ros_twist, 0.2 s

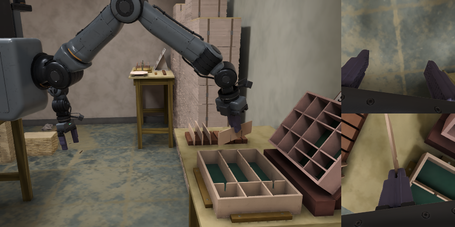R 139 -840 973, 30 -20 -93, -55 -84 0, 3. L 390 -5 747, 1 -14 -99, -100 -1 -1, 94. Base. Camera -871 -855 1291, 94 23 -26, 24 -97 -1

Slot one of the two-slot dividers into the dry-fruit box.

right_twist: {linear: {x: -0.280, y: -0.026, z: 0.001}, angular: {x: 0.01, y: -0.03, z: -1.13}}
right_gripper: {position: 0.000}
left_twist: {linear: {x: 0.000, y: 0.000, z: 0.000}, angular: {x: 0.00, y: 0.00, z: 0.00}}
left_gripper: {position: 0.094}
cmd_vel: {linear: {x: 0.000, y: 0.000}, angular: {z: 0.00}}
